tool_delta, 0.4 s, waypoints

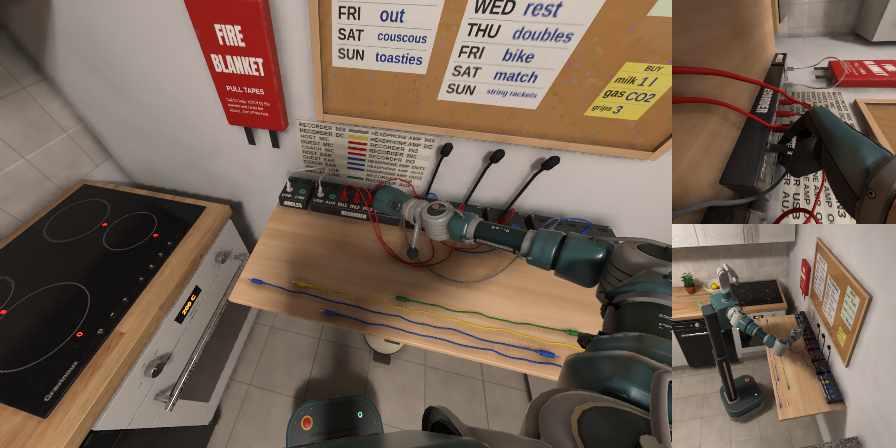R 143 553 528, 5 62 79, -96 -20 21, 0, tips 9 37 122, 16 58 126, 6 45 63, -10 42 56, -22 42 51. Base. Head -7 52. Camera 1538, 0 78 62, 100 0 0

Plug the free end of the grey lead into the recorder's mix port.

R499501500501501499500t510527488i507468484m500500500r500500500l501499501 B500500500
